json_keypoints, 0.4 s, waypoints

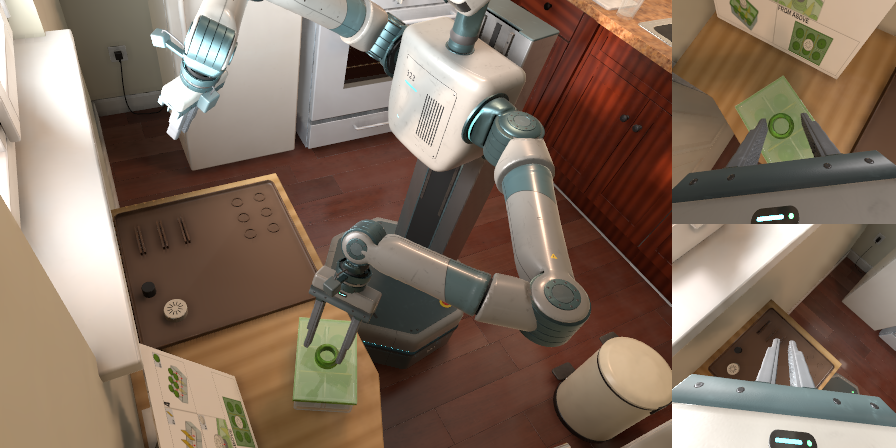R 707 -119 364, 18 -39 -90, -90 -44 1, 17. L 621 353 107, 37 21 -91, 50 -87 0, 63. Base. Camera 946 699 1041, -43 -50 -75, -83 55 11
{"right": {"points": [685.1, -72.5, 472.8, 723.5, -111.2, 364.3, 690.6, -127.3, 364.6]}, "left": {"points": [576.9, 327.6, 216.3, 641.6, 316.6, 107.6, 600.4, 388.4, 107.4]}, "base": [0.0, 0.0, 0.000]}

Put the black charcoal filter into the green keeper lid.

{"right": {"points": [685.3, -72.7, 472.3, 723.7, -111.3, 363.8, 690.7, -127.4, 364.1]}, "left": {"points": [629.7, 250.5, 222.3, 689.4, 225.1, 114.1, 669.8, 300.3, 113.6]}}
